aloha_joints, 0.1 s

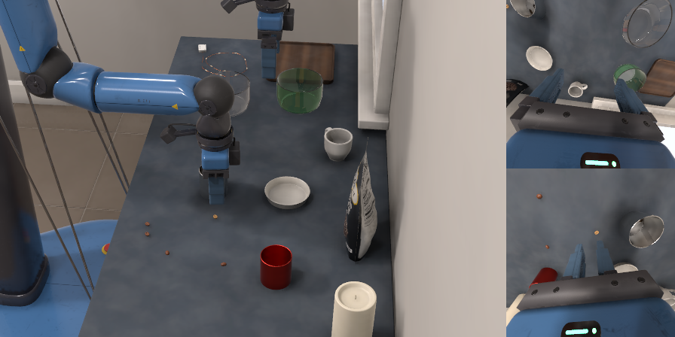R joints 8 3 92 1 -96 -16, 453 -266 840, 0 1 -100, -14 99 1, 24. L joints -24 25 87 0 -112 24, 533 17 977, 0 0 -100, 0 100 0, 94. Torso joints 766. Camera 650 -1522 1882, -8 79 -61, 100 10 0
[-0.412, 0.434, 1.521, 0.000, -1.954, 0.413, 1.00, 0.141, 0.055, 1.613, 0.011, -1.670, -0.277, 0.26, 0.766]

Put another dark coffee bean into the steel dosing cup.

[-0.413, 0.434, 1.520, 0.000, -1.954, 0.413, 1.00, 0.257, 0.122, 1.487, -0.001, -1.615, -0.316, 0.26, 0.766]
